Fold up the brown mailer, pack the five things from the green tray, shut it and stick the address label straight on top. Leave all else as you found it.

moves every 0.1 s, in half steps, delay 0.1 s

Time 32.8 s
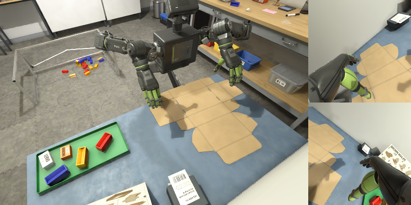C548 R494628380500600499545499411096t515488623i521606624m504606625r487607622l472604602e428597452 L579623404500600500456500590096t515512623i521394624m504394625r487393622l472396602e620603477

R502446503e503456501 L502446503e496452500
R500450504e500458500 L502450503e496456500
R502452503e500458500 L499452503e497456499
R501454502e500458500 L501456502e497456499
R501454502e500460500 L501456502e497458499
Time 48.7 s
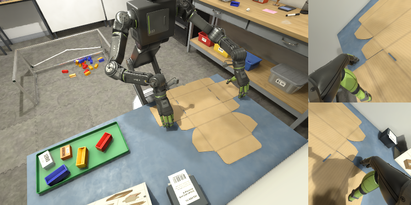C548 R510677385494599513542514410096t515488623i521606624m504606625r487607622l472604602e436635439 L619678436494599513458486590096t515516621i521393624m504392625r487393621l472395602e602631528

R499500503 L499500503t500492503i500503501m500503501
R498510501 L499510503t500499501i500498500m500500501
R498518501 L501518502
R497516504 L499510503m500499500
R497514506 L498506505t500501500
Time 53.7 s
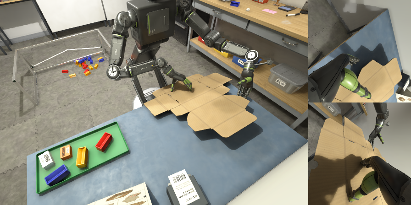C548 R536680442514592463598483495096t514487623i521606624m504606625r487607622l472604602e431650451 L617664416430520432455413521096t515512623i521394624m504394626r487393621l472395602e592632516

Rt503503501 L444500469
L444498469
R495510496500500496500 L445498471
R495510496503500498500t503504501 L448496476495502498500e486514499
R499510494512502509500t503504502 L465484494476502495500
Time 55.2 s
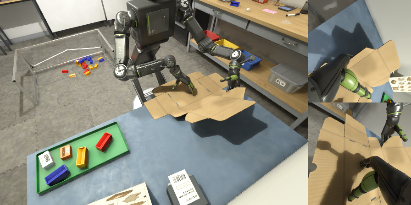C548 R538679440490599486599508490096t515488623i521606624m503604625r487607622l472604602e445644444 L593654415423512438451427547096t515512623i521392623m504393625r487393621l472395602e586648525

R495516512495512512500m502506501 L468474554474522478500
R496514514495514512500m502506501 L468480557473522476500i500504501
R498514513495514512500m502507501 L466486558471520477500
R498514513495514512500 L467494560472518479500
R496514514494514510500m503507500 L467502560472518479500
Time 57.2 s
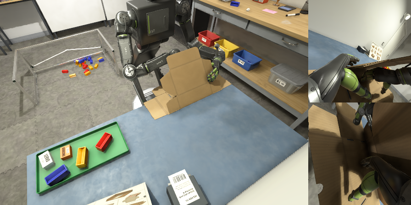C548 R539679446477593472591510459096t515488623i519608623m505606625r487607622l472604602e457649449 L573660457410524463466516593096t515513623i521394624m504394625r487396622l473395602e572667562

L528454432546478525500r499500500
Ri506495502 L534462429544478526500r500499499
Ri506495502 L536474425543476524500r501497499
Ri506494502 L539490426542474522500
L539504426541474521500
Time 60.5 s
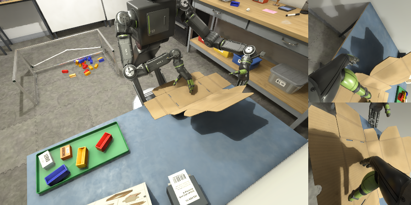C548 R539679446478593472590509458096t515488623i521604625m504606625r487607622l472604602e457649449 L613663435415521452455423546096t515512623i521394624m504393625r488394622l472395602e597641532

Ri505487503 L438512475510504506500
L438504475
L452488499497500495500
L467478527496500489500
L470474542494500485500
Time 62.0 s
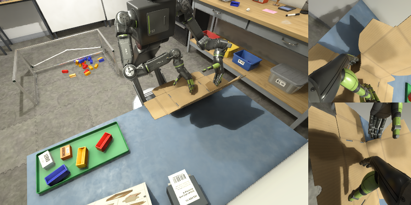C548 R540679446478593472591509459096t515488623i521602625m504606625r487607622l472604602e457649449 L576657441425537445436437543096t515513623i521392623m504394625r488393621l472397603e589656548

L462506464507484508500i501503501
L477506476
Li500499500
Ri503489502
Ri503490502 L502496503
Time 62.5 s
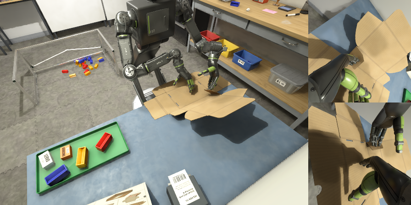C548 R539679446478594472591509459096t515488623i521602625m504606625r487607622l472604602e457649449 L570658435429537440435433536096t515513623i521395624m504394625r488393621l472397603e583658542

L517492518496508497500m500499501
L531490535494516494500
Ri503489503 L543494540494518494500m501499500
R492510502 L554498539493518495500
R492492502 L572498552494512497500
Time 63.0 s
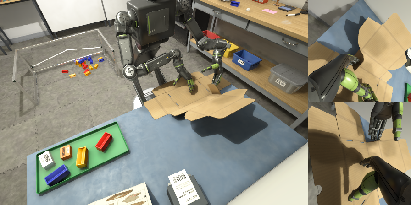C548 R539679446478594472591509459096t515488623i521603625m504606625r487607622l472604602e457649449 L577657442424537446437437545096t515513623i521394624m504393626r488393621l472397603e588656547

R492472502508504510500 L581494572495506498500
R495462496535516517500e539476488 L550502598490502499500m499500500
R499460489562530525500i498508498e554468486 L504510619486502499500
R499462489577536528500i497512497e553450475 L476516625483504498500
R498466492580536529500i498511497e540432464 L464518625481504499500
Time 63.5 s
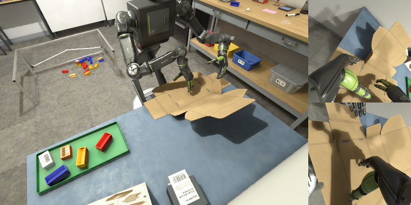C548 R538672447463592507581536453096t515488623i523597627m504606625r487607622l472604602e464645447 L589659467423534446438443553096t515513623i521394624m504393625r488393621l472397603e591655571

R496468489577538528500i499506498e529426461 L455520621479502500500e418502637
R494474490572536526500e522436470 L446520617481500499500e398500625
R494490494545524516500e511462483 L425520604485496502500
R497510499516510505500e501486493 L406520591490492506500
R497522502e496498497 L395528574495488507500
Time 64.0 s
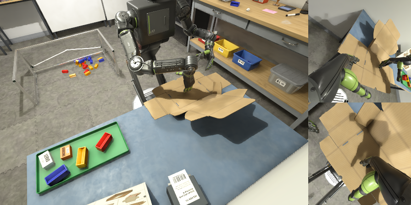C548 R538665447456562565557575466096t515488623i521605624m504606625r487607622l472604602e471629439 L574664497424525440437452561096t515513623i521394624m504393625r488393621l472397603e568654607

R498522501e497500499 L392538553498486508500
R497522499e498504501 L399560512505486509500
R497522499e499506503 L411580476514484508500
R497520502 L420590455518484508500e429528462
Rr499506499 L427584447517484506500e462528464
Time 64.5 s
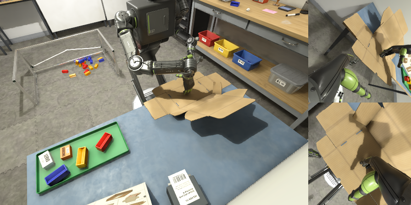C548 R538670446457564564558574465096t515488623i521605624m505603626r489601623l472604602e471628439 L549679501432523431432445549096t515513623i521394624m504393625r488393621l472397603e533652616

Rm499504499r498509498 L441550443e489530463
R493514504m499506499r498510498 L457514444504498503500e503532460
Rr498512498 L466496443503500501500e508532457
Rm499507499r497513497 L470494446e508530457
Rr497514497 L481496465e505518472
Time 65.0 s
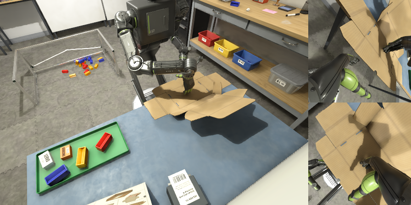C548 R538670446457565563558573464096t515488623i521605624m504603626r489600623l472604602e470629438 L536688486435525429432440542096t515513623i521394624m504393625r488393621l472397603e529660605

Rm499508499r497515496
Rm499508498r497517495
Rm499509498r496518495
Rr496518494
Rm499509498r496519494
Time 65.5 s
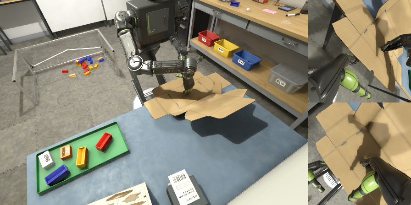C548 R538669446457565563558573464096t515488623i521605624m504605625r488602623l472604602e470628438 L534688483435526429431440541096t515513623i521394624m504393625r488393621l472397603e530663602

Rr496520493 L503500496
Rr496520493
Rr496521492 L503502496
Rm499509499r496522492
hold
Rr495523491
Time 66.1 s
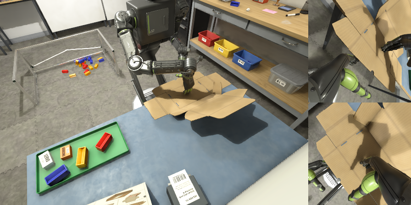C548 R538669447457565563558573464096t515488623i521605624m504606625r488603623l472604602e470628438 L534688483435526429431440541096t515513623i521394624m504393625r488393621l472397603e530663602

Rr495523491
Rr495524490 L500484500e515498506
Rm500508499 L499460503497502499500e532496512
Rr496525489 L499444503495506498500
R496520500r496526489 L501440502495508498500
L506440494493508499500
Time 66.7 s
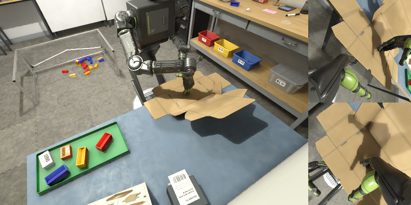C548 R538669447458565563558573464096t515488623i521605624m503606625r488603623l472604602e470628438 L534681484433525430432441544096t515513623i520394624m504393625r488393621l472397603e535662603

Rr495527488 L512440484493510499500
L519444473491512500500i502500500
Rm501507499r495527487 L524448466492514502500i503499500
Rr495528487 L530456458495514503500
L534464454497514504500i504499500
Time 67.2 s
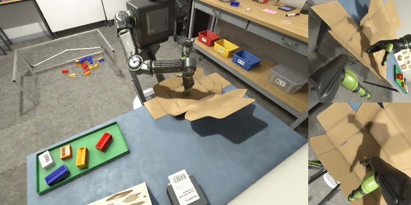C548 R538669447458565563558573464096t515488623i521605624m503607625r488604622l472604602e470628438 L536666481427520435437443553096t515513623i519395624m504393625r488393621l472397603e546665598

L535470448500510504500
Rr495529486 L535478444504506507500
L535488439510504506500i505498499
L534498438515502503500i505497499
Rm502506500 L526502451514500501500i504495498
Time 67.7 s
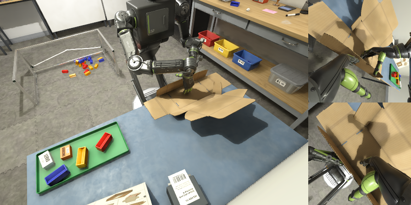C548 R538669447458565563558573464096t515488623i521605624m503607625r488605622l472604602e470628438 L544659469421517442445438556096t515513623i520398625m504393625r488393621l472397603e561669579

Rr495529485 Li503493497
R490524503500496496500r495530485 L501502497497500499500i501493497m502497499
R483526507487490484500m501506499 L495500512492500498500i500493497
R478530510480486477500 L491500521490500499500m502497499
R478532510478484473500 L489500525490500499500i499493497m502497499
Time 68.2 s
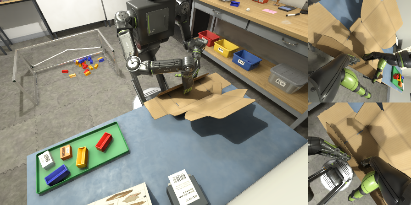C548 R537670447460571558564567462096t515488623i521605624m505606626r488605622l472604602e466630438 L546659465420519443446436554096t515513623i524397625m504395625r488393621l472397603e564670574

R479532507480484472500m500506499 L485510531485500490500i498492497m501499500
R480534504483484473500 L481524540476502477500m499501500
R480536504484484472500m499504499r495521489 L501538564469504465500i498493497
R478536505485484474500m498503500r497504497 L534544593467506457500e533414651
R476534506485484474500r503486509 L570534601476502456500i499498499e569386638
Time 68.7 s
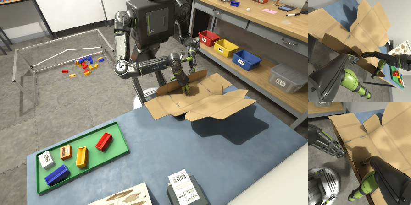C548 R533674448478591534585535460096t515488623i521605624m506607625r483633609l472604602e448635438 L543664476423522440438456565096t515513623i521391623m504393625r488393621l472397603e558665594

R477534504487484473500r504481510 L599518587492498461500i500502501e579384598
R482530501491488480500m498504501r503483508 L614508569502494467500i500503501e574388567
R488524500m498502501r502487505 L618506560506490469500e565388551
Rt499501500 L596506533509484470500e505456529
Rm499500501 L566508495513474474500e432558497
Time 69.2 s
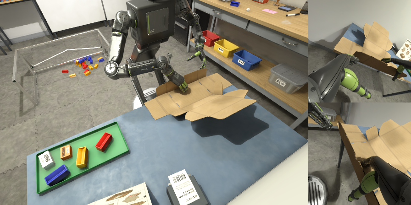C548 R530678449498598520594509467096t516487623i521605624m504610625r487610620l472604602e433639442 L569670499436543437426486566096t515512623i521394624m504394625r488393621l472397603e576634620

L547508469515464478500e390616463
Rm499500501 L541508459517458477500e389624431
Rt499500500m499499501 L533510445519452476500
L530510431520446475500
Rm498498501 L523506426518450479500
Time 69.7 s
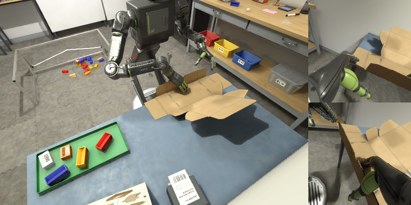C548 R530678448498598520594509467096t515488623i521605624m504609625r488607622l472604602e433639442 L584673493470564429407498537096t515512623i521394624m504394625r488393621l472397603e552659607

Rt499501500m498497501 L516502443511470487500e451546392
L516500459e512518448
Rt499501500m498496501 L523500462503498498500e550508466
Rt500501500m498496502 L528498455503500498500e562506459
R496516500504500507500t500502500m498495502 L525498447508504498500e560504448
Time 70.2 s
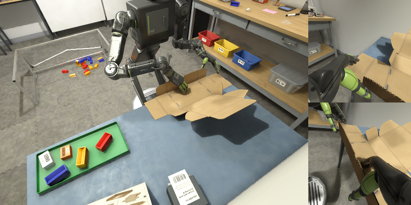C548 R530678448498598520594509467096t515489623i521605624m504609624r488607622l472604602e433639442 L590674479494572431401506514096t515512623i521394624m504394625r488393621l472397603e544672582

L519498444512504498500e558502440
Rm498495502 L506496442512504498500e544500435
Rt501501500 L496496443512504498500t501498501
Rt501501500m498495502 L485496444511506496500t502497501
Rt501501500m498495502 L474496446511506496500e524496441
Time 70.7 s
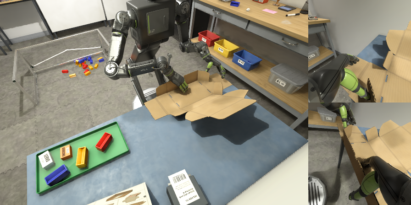C548 R530678448499598520594508467096t515491623i521605624m504608625r488607622l472604602e433639442 L593674465493579438402506518096t513514622i521394624m504394625r488393621l472397603e557672566

L465496453512506498500e534490449
Rm498494502 L459498463512506498500t503499501e529488454
L450500473513504499500e519490460
L446500484516502500500e505494463
L447500500516500500500t502502499e498496471
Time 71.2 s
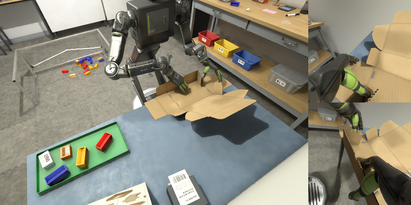C548 R530678448499598520594508468096t516492623i521605624m504607625r488607622l472604602e433639442 L584674454492585448403506524096t515509624i521394624m504394625r488393621l472397603e564670553

Rt499501500 L450500509513500499500t501503499e492500482
Rm498494502 L471500509t501504499
L490498503503500501500t500504499
Lt499503499
L508500498498500501500
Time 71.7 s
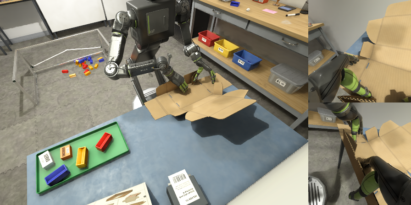C548 R530678448499598520594508468096t516492623i521605624m504607625r488607622l472604602e433639442 L574674455492590457403504525096t517512623i521394624m504394625r488393621l472397603e563670548

Rm498493503 L531500494491500500500t498502499
L556498494487500501500
Rm497493502 L567498506482500501500
L568496524482498501500
L567490547t500499500e536490565
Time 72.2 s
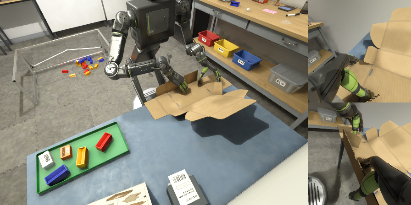C548 R530678448499598520594508468096t516492623i521605624m504607626r488607622l472604602e433639442 L584674454492586449403505524096t515513622i521394624m504394625r488393621l472397603e567669553

Rm498493502 L568484561496498500500t500499501e544482567
L570482564
L563482559
Rm498493502 L537488534
Rm498493501
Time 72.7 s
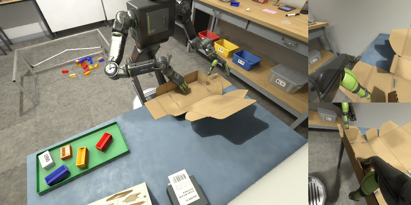C548 R530678448499598520594508468096t515492623i521605624m504607626r488607622l472604602e432639442 L602670469492583444403506523096t515513623i521394624m504394625r488393621l472397603e576665571

hold
hold
hold
hold
Rm498492502 L498500501
hold
